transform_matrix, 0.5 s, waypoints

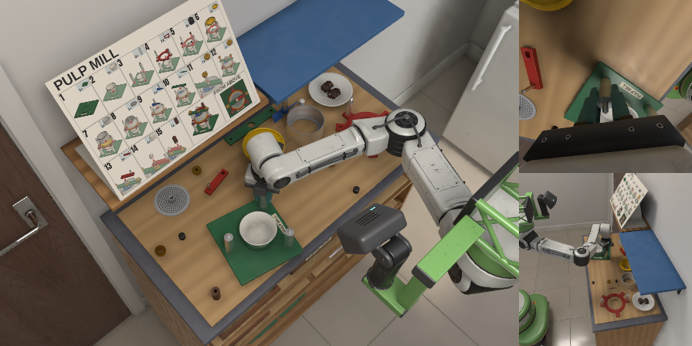R 856 108 91, 0 1 -100, -84 -54 0, 23. Base. Camera 341 601 1359, 39 -36 -85, -68 -74 0
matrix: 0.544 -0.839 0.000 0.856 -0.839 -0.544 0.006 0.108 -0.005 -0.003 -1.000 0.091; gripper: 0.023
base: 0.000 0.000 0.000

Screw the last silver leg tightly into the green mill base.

matrix: -0.427 -0.904 0.005 0.856 -0.904 0.427 0.003 0.107 -0.005 -0.003 -1.000 0.091; gripper: 0.000
